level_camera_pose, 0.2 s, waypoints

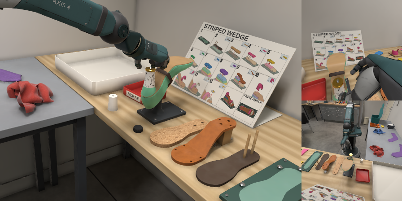R 26 321 901, -5 75 66, 100 0 8, 36, tips 15 12 124, 15 82 125, 6 43 74. Camera 1326, 3 44 90, 100 -8 0
R507580475495575566600500508036t500500500i500500500m500500500

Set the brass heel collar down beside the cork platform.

R507579478496571570600500506036t500499500m500500499
